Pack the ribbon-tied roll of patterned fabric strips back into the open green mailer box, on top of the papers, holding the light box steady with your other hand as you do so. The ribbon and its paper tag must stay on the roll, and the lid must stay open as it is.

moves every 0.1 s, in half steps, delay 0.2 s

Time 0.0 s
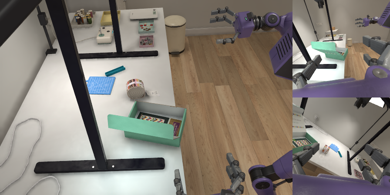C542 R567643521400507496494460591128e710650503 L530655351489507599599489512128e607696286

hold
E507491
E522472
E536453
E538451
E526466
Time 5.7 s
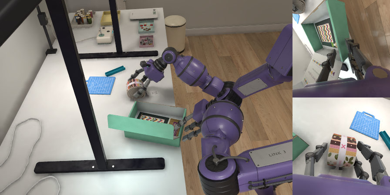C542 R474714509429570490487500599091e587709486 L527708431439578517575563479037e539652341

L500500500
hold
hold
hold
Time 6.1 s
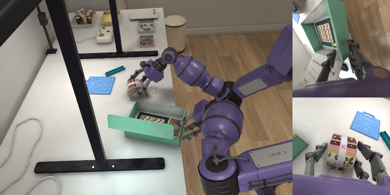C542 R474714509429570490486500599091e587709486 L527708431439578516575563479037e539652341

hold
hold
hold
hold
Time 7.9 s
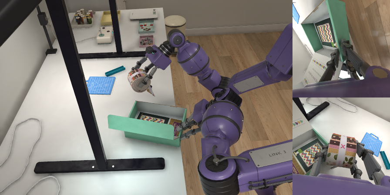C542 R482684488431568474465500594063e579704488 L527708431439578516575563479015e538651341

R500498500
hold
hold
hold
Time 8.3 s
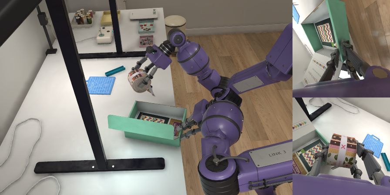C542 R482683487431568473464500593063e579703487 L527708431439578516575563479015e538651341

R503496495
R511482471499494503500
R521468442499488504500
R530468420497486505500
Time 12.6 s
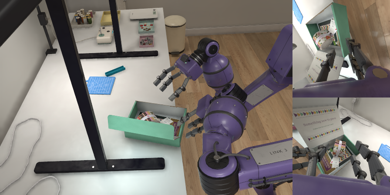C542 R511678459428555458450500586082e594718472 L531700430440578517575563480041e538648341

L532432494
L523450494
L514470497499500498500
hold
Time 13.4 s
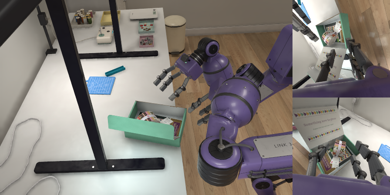C542 R511678459428555458450500586082e594718473 L539681429442579518577561479041e536636343

hold
hold
hold
hold
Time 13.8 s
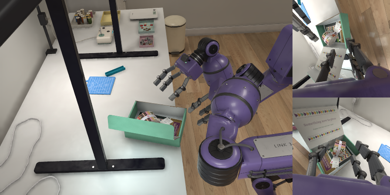C542 R511678459428555458450500586082e594718473 L539681429442579518577561479041e536636343

hold
hold
hold
hold
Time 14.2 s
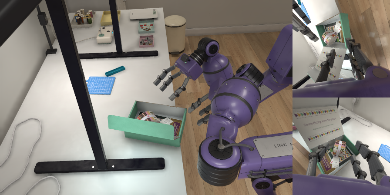C542 R511678459428555458450500586082e594718473 L539681429442579518577561479041e536636343

done
